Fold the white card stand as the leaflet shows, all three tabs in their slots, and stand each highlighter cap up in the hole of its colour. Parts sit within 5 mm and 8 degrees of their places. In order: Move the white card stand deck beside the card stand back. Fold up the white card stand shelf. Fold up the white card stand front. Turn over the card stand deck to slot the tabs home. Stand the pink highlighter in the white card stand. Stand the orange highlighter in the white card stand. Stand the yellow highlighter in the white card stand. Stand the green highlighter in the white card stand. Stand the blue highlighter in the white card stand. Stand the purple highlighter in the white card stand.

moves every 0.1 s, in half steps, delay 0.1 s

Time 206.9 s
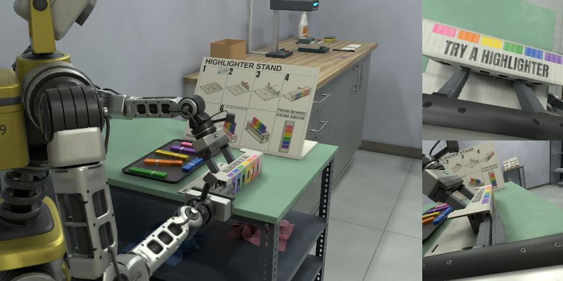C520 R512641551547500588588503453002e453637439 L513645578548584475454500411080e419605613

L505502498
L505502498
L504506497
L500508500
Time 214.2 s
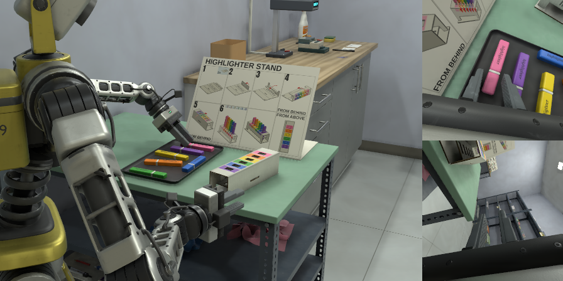C520 R518634521568500573500400500022e475617410 L483647649568571480472500404034e385593622

hold
hold
L500500500500500500466
hold
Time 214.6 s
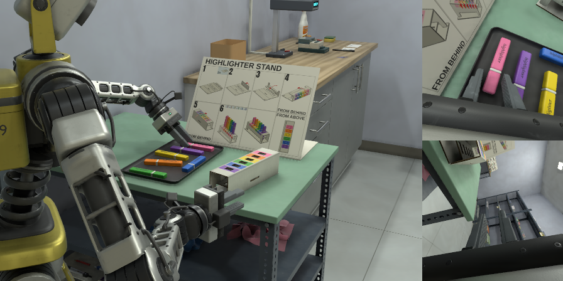C520 R518634521568500573500400500022e475617410 L483647649568571480472500404029e386593622

L500500500
hold
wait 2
L506466488488488494500
L513434475474478489500
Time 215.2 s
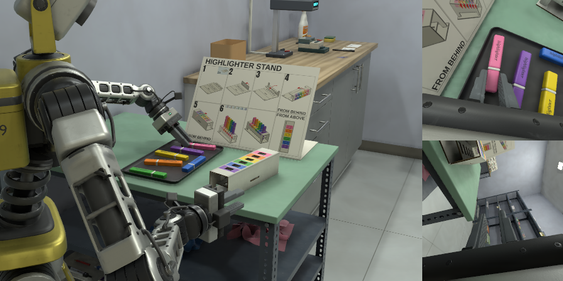C520 R518634521568500573500400500022e475617410 L483647648568570480473499404021e384592623

L524426463461470484500
L541430451449464481500
L554432442443462480500
L562430435440466481500
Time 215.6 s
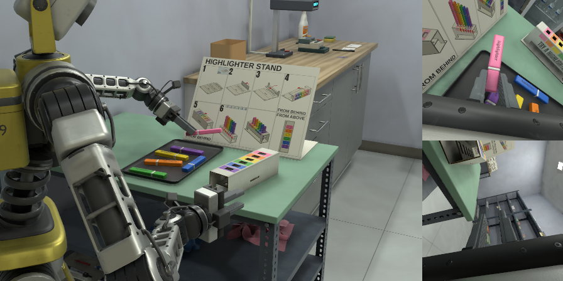C520 R518634521568500573500400500022e475617410 L490631639581554478495469405021e380589623

L564434436437468483500
L560438439436470485500
L558444440436474485500
L554446442435476487500
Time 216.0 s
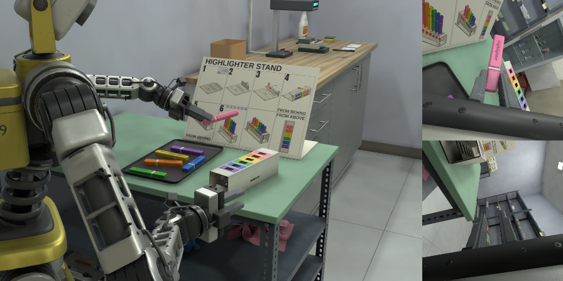C520 R518634521568500573500400500022e475617410 L503616626592533479509429430021e383591623

L551450443433480490500
L551452445432482492500
L550456447431482494500
L547458448430482496500
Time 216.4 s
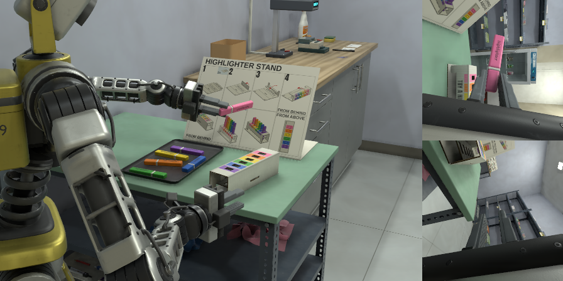C520 R518634521568500573500400500022e475617410 L515606613597516481511404476021e391590624

L545462451430484496500
L541466456431484499500
L541474456431484503500
L540478457432484506500
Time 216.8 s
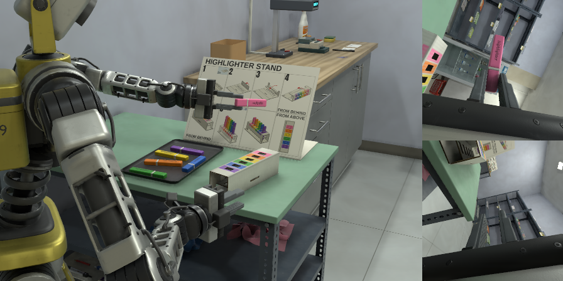C520 R518634521568500573500400500022e475617410 L525598603599505488508405530021e403583626

L535484462434482507500
L529488465433480508500
L523496472434476511500
L519504476437472513500
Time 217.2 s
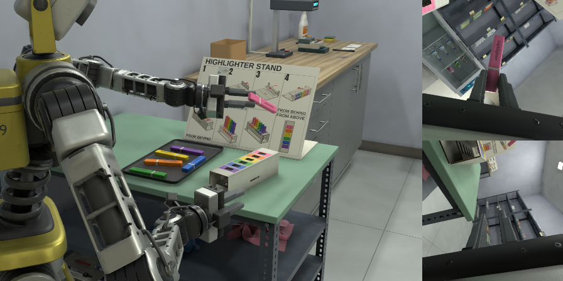C520 R518634521568500573500400500022e475617410 L532594594600508500505433574021e413584625

L514512482441468515500
L509516487442466517500
L505520489445460519500
L506524492451454522500e562508471
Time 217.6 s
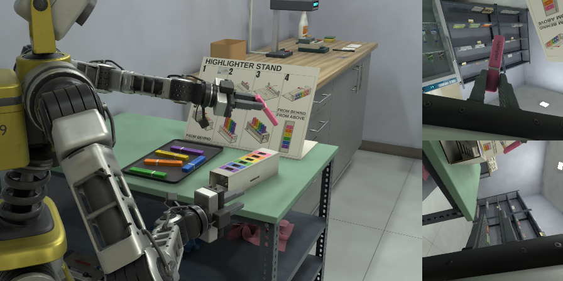C520 R518634521568500573500400500022e475617410 L535598590594527521486477596021e424587620

L507526495456450525500e573504463
R500500500 L507526495461448527500e577502454
L508526493467444530500e586500441
L511524492473444531500e589492431
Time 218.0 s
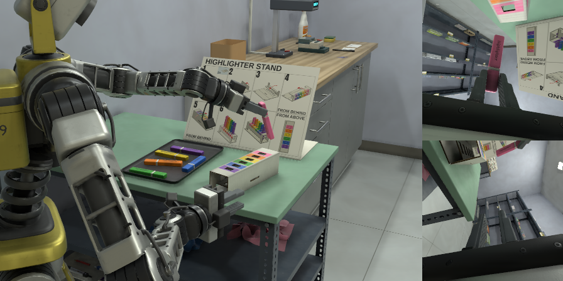C520 R518634521568500573500400500022e475617410 L536603589577550539456498590021e441588610

L513522493478450529500
L513520497485458526500
L506514501492474516500
hold
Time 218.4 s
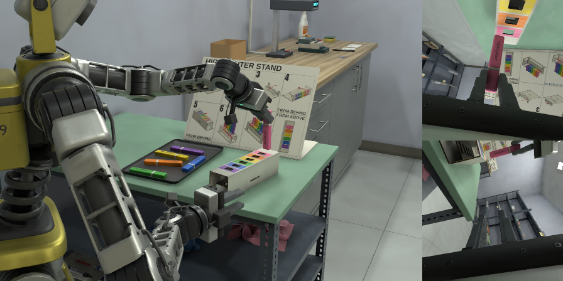C520 R518634521568500573500400500022e475617410 L539608588548570553428497569021e454585597

hold
L500498500
hold
L497500505500498500500
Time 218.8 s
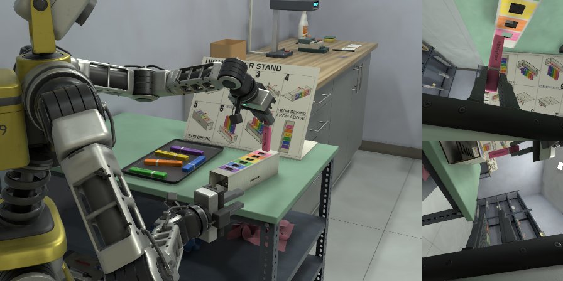C520 R518634521568500573500400500022e475617410 L539608588546571553427497568021e454585597

L489502517498494499500
L487504520499492497500
L492506516501494498500
L495510509
